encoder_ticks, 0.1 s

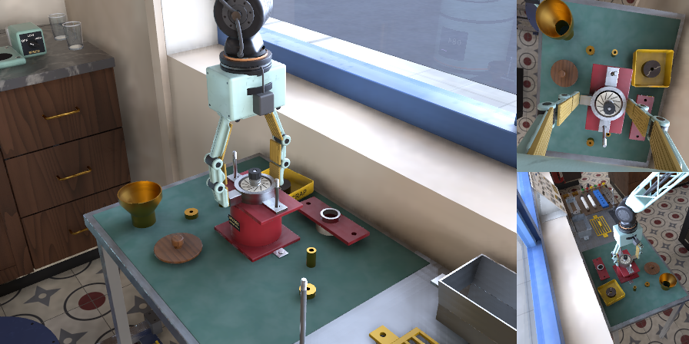R joints 47 42 99 0 39 42, 576 -584 126, 0 0 -100, 100 1 0, 117. Torso joints 163. Base. Camera 68 -1357 677, 49 72 -49, 82 -57 -2
2582,2527,3174,2047,2492,2530,117,163,0,0,2048

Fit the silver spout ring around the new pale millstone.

2582,2527,3174,2047,2492,2531,122,163,0,0,2048
